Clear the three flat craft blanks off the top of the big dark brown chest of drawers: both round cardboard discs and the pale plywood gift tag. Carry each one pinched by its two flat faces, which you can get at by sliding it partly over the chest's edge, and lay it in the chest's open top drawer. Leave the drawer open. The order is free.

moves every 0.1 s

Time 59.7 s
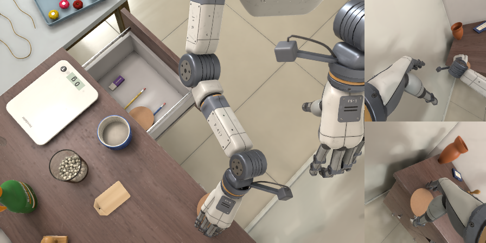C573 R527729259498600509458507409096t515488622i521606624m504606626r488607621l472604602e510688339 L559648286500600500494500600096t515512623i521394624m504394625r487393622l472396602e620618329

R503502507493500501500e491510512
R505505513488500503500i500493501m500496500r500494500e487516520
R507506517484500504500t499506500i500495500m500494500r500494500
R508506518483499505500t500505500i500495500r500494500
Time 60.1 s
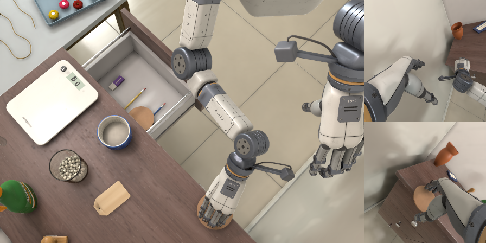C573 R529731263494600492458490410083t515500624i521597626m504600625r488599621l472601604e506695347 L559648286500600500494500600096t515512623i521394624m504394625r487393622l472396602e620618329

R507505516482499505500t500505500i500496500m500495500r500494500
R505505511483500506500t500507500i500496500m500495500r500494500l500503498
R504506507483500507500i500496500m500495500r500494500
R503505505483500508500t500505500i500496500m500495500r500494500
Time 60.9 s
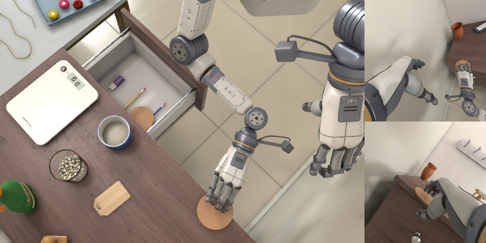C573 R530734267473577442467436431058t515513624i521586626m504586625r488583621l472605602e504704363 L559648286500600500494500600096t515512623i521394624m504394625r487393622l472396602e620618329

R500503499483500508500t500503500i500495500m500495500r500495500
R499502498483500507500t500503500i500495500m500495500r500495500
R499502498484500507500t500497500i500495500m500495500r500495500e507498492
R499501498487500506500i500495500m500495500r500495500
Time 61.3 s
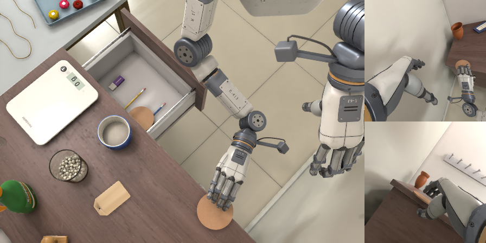C573 R530735266465557426476418448051t515514624i521580626m504579625r488576621l472604602e507704362 L559648286500600500494500600096t515512623i521394624m504394625r487393622l472396602e620618329

R499500498491500504500i500495500m500495500r500495500
R500500499496500502500t500499500i500495500m500495500r500495500
R500500500i500495500m500495500r500495500
Ri500495500m500495500r500495500
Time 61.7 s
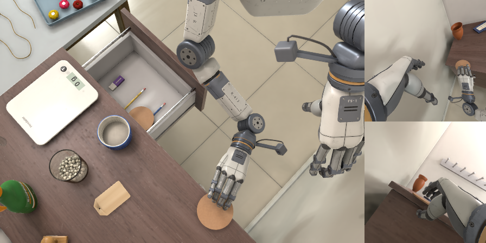C573 R530734266464551422478414454047t515512624i521573626m504573625r488570621l472604602e509703360 L559648286500600500494500600096t515512623i521394624m504394625r487393622l472396602e620618329

Ri500494500m500495500r500495500
Ri500494500m500495500r499495500
Ri500494500m500495500r499495500
Ri500494500m500495500r500495500
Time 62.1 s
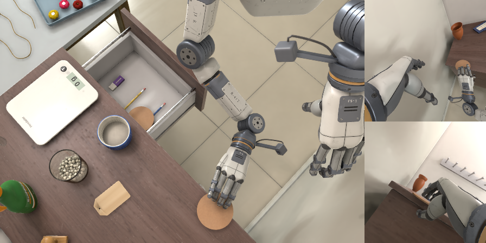C573 R530734266464552423478414453039t515512624i521566626m504566625r487563621l472604602e509703360 L559648286500600500494500600096t515512623i521394624m504394625r487393622l472396602e620618329

Ri500494500m500495500r500495500
Ri500494500m500495500r500495500
Ri500494500m500495500r500495500
Ri500494500m500495500r500495500
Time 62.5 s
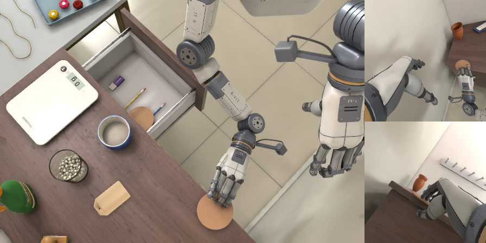C573 R530734266464552423478414453032t515512624i521558626m504560625r487557622l472604602e509703360 L559648286500600500494500600096t515512623i521394624m504394625r487393622l472396602e620618329

Ri500494500m500495500r500495500
Ri500493500m500495500r500497500
Rm500495500r500500499
Rt500506500i500497498m500499499r500498499
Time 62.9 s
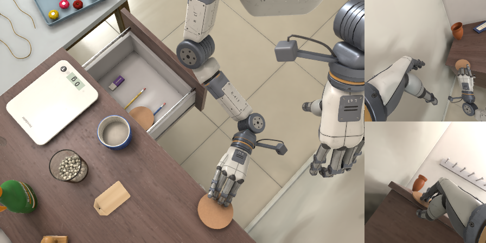C573 R530734266463551422478414454027t515512624i521552626m504556626r487554621l472604602e509703360 L559648286500600500494500600096t515512623i521394624m504394625r487393622l472396602e620618329

Rt500510499i500496497m500499498
Rt500509499i500498498r501500500
Rr501500500
hold
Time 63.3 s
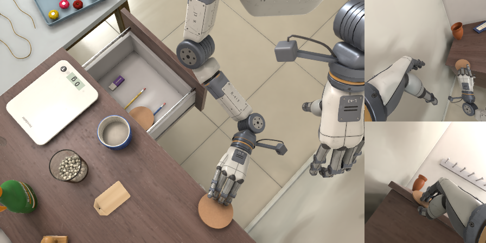C573 R530734266463551422478414453016t515522623i521550624m504556624r488554621l472604602e509703360 L559648286500600500494500600096t515512623i521394624m504394625r487393622l472396602e620618329

hold
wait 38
R500500500
hold
Rt500503500i500496500m500497500
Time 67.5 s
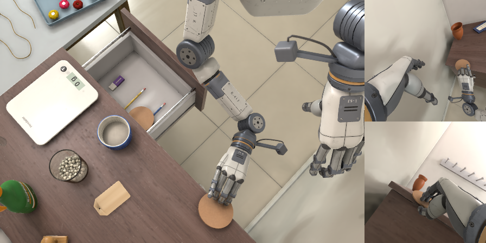C573 R530734266463552423478414453016t515522623i521550624m504555624r488554621l472604602e509703360 L559648286500600500494500600096t515512623i521394624m504394625r487393622l472396602e620618329

hold
hold
Rt500504500i499496499m500495500
Rt500503500i499498499m500496500
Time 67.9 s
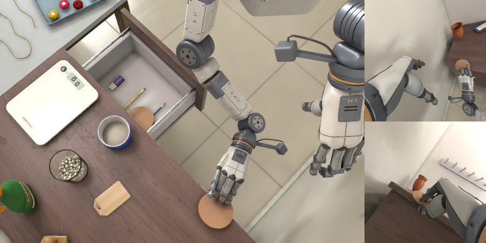C573 R530734266463551422478414453013t515523624i521547625m504554625r488554621l472604602e509703360 L559648286500600500494500600096t515512623i521394624m504394625r487393622l472396602e620618329

Rt500501500i500499500m500499500
R499501499t500498500i501503501m500502499r500501500
R497501499t500496500i501505501m500505499r500504500e496498497
R496500499t500495500i500506501m500506500r500506500
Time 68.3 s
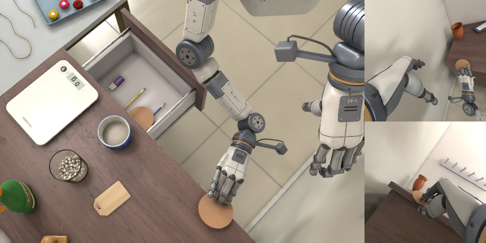C573 R530734266464552423478414453015t515522624i521548625m504555625r488555621l472604602e508703360 L559648286500600500494500600096t515512623i521394624m504394625r487393622l472396602e620618329

R495499499t500494500i501523501m500514500r500510500
R496499500t500498500i500515499r500510500
Rt500503500i500513499r500509500
Rt500507501i499504500l500497502
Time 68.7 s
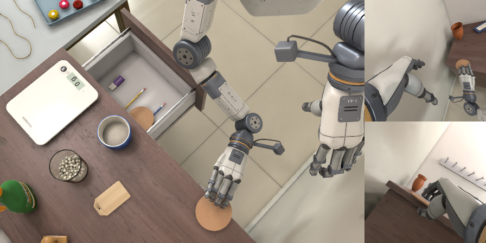C573 R528734266463552423478414453035t515518624i522567625m504569625r488567621l472604602e506703360 L559648286500600500494500600096t515512623i521394624m504394625r487393622l472396602e620618329

R500500500l500495503
Rt500504500l500494503
Rt500506500i500495500m500496501r499496500
Rl500498501
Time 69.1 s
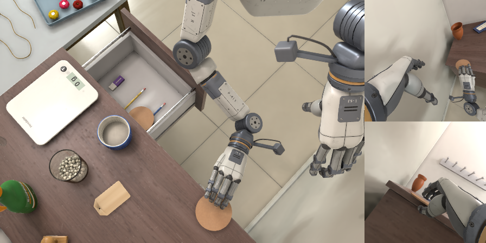C573 R528734266464552423478414453029t515525625i521568626m504569625r488569621l472598606e506703360 L559648286500600500494500600096t515512623i521394624m504394625r487393622l472396602e620618329

R500499499t500504500i500494500m500495500r500496500
Rt500505500i500494500m500494500r500496500
R499499500i500494500m500494500r500496500l501497501
Rt500504500i500494500m500495500r500496500
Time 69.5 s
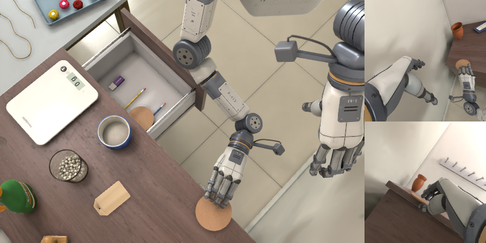C573 R528733265464552422478414453015t515531625i521560626m504561626r487563621l472596606e506703360 L559648286500600500494500600096t515512623i521394624m504394625r487393622l472396602e620618329

R500500500t500505500i500494500m500494500r500496500
Ri500494500m500494500r500496500l500492502
Rt499505500i500494500m500494500r500496500l500488502
Rt499501499i500498499r500494500l500489502
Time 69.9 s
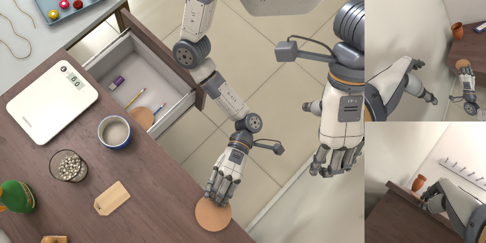C573 R528733265463552423478414453006t515534625i521554627m504555626r487558621l472587609e506703360 L559648286500600500494500600096t515512623i521394624m504394625r487393622l472396602e620618329

Rt500507498i500496498m500499499r500491500l500482500
Rt501514495i499493497m500498498l500474500
Rt502519493i499494496m500497497l500472500
hold
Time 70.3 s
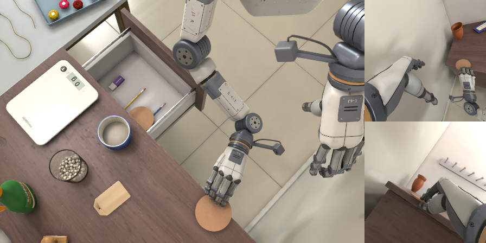C573 R528733265463551422478414454003t515535625i521552626m504554625r487551622l471563610e506702360 L559648286500600500494500600096t515512623i521394624m504394625r487393622l472396602e620618329

Rt502516495i500492496r501497499
Rt501514495i500490496
R501498501r501496498
R501494502
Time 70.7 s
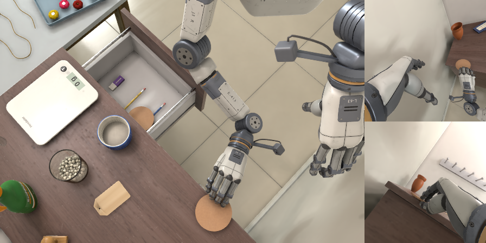C573 R528732265463551422478414454002t516537624i521554626m504554625r488551622l472550609e506703360 L559648286500600500494500600096t515512623i521394624m504394625r487393622l472396602e620618329

R502488504502500499500
R503482506503500498500
R504477510506500497500
R504474512509499496500
